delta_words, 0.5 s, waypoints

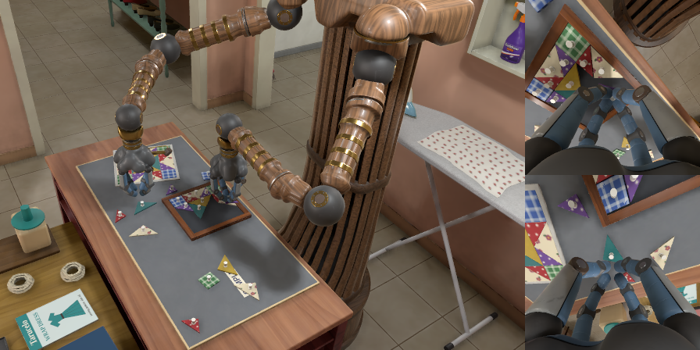R -359 1107 1340, 1 100 0, -54 1 -84, 16, tips 0 -18 178, 18 0 179, 0 18 179, -18 0 178. L -54 1121 1342, 1 100 1, 83 -1 56, 5, tips 0 12 178, 12 0 179, 0 -12 178, -12 0 179. Base. Camera 2078, 3 61 79, 100 -6 0

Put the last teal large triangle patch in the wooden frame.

R left 13 up 1 ccw 3 open 1t500500500i500500500m500500500r500500500 L left 8 away 7 ccw 15 close 5t500489494i483500490m500515490r517500490 B500500500
